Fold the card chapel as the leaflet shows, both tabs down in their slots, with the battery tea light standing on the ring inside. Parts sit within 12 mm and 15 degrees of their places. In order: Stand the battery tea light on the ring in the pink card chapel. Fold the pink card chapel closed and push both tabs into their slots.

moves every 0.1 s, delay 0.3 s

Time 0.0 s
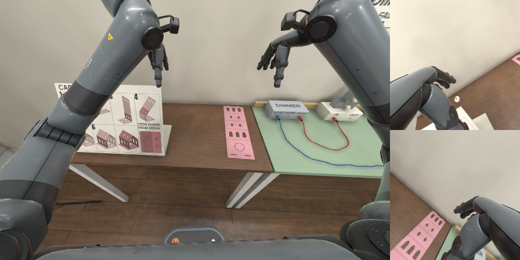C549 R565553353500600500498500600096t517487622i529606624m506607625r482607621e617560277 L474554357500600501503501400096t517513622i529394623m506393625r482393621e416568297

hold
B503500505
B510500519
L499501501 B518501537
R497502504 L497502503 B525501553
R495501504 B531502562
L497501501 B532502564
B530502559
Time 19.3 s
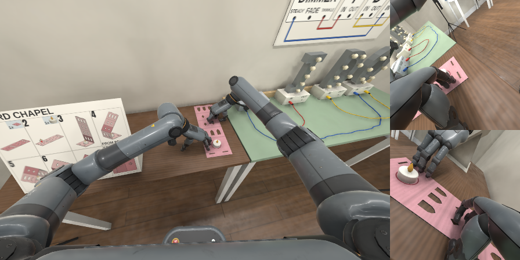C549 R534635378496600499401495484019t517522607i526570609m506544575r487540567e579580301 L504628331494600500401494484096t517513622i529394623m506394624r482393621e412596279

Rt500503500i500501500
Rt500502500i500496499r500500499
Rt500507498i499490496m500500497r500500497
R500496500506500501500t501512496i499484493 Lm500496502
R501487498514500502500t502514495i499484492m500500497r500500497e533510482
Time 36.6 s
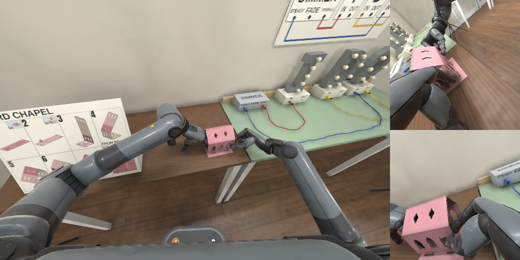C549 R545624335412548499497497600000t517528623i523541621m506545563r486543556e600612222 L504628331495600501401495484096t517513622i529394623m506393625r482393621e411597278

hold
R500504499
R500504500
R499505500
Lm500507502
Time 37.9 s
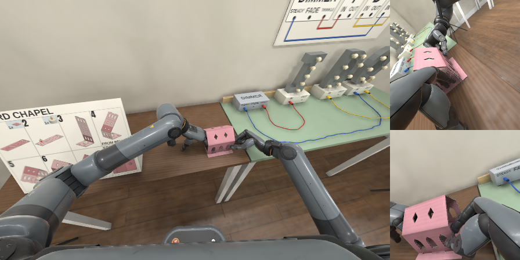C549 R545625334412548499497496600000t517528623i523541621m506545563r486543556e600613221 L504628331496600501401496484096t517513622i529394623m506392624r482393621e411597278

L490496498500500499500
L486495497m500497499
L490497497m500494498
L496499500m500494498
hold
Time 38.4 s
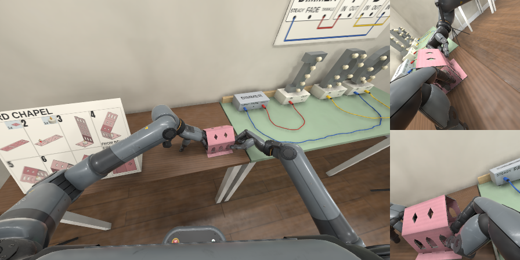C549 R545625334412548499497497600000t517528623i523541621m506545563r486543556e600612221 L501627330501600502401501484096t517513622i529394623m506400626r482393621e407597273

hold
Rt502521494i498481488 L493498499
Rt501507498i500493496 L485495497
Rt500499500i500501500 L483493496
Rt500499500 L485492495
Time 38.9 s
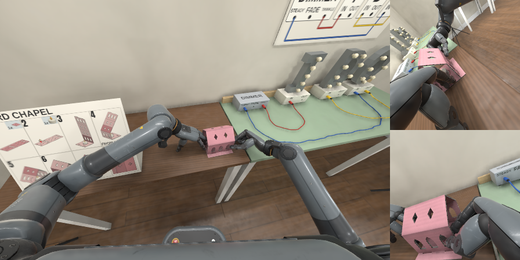C549 R545625334412548499497497600000t517528623i523541621m506545563r486543556e600612221 L499626330500600502401501484096t517513622i529394623m506393624r482393621e405596273

R500503499t500499500i500501501 L487490495
Rt500498500i500501501 L489487495
R500501498t500495500i501507501m500500502r500499502 L491486494
R500500497t500492500i502522501m500499506r500499505 L491485494
R501500497i502522501m500500506r500498507 L492485494
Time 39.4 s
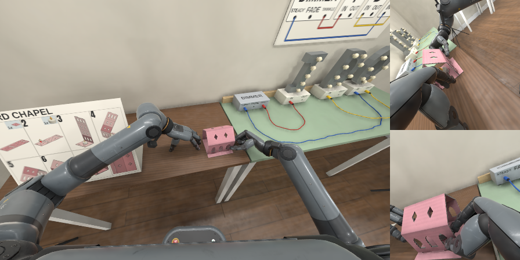C549 R545626334413548499497497600002t518526623i523544622m506545563r486543556e599613220 L490621327500600502401501484096t517513622i529394623m506393624r482393621e399593268

R503499497t499497500i501517501m500500506r500498506 L493484494
R511498499t499502500m500500505r500499505 L493484494
R521495501t499504500i500503501m500499505 L493484494
R528488502t500505501r500500502 L493485494
R531481502t500504501 L494486494
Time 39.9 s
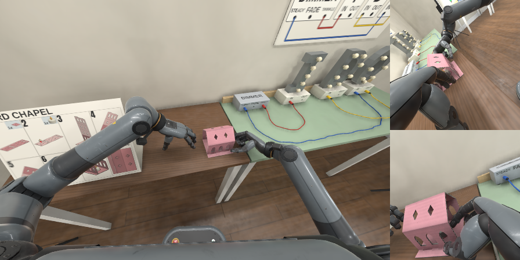C549 R546626332412548499497497600021t517518623i525566624m506545570r487540564e600612219 L486613324500600502401501484096t517513622i529394623m506393624r482393621e395590267

R528477501t500503500r500500501 L496492496
R523476500 L498497499
R516479499500499500500
R512483499
R507491500
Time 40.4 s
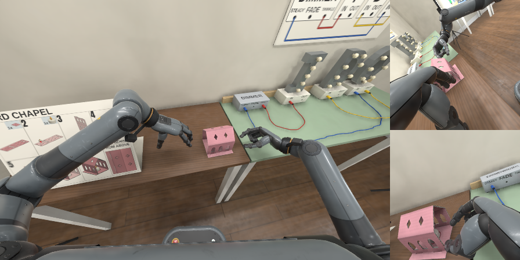C549 R561617333412548499497497600015t517524624i525568625m506544574r487540566e605608220 L483606321500600502401501484096t517513622i529394623m506393624r482393621e393587266

hold
hold
hold
hold
hold
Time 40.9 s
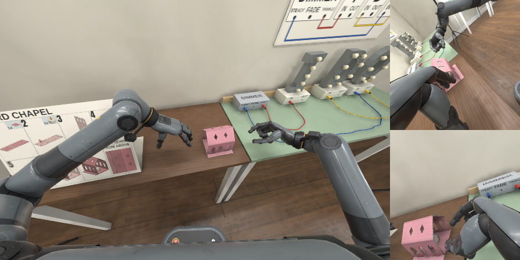C549 R566611333412548499497497600015t517525623i525568625m506544574r487540567e607607220 L483606321500600502401501484096t517513622i529394623m506393624r482393621e393587266

hold
hold
hold
hold
hold
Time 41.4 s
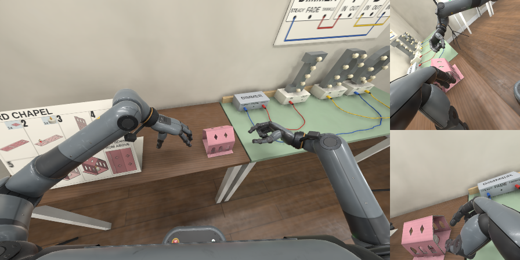C549 R566611333412548499497497600015t517525623i525568625m506544574r487540567e607607220 L483606321500600502401501484096t517513622i529394623m506393624r482393621e393587266

hold
hold
hold
hold
hold
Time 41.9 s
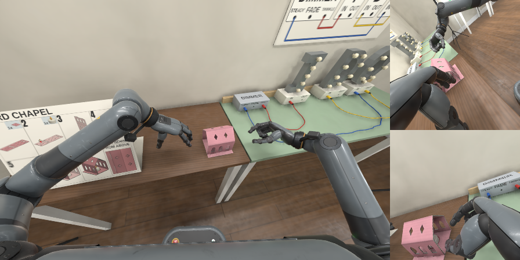C549 R566611333412548499497497600015t517525623i525568625m506544574r487540567e607607220 L483606321500600502401501484096t517513622i529394623m506393624r482393621e393587266

done
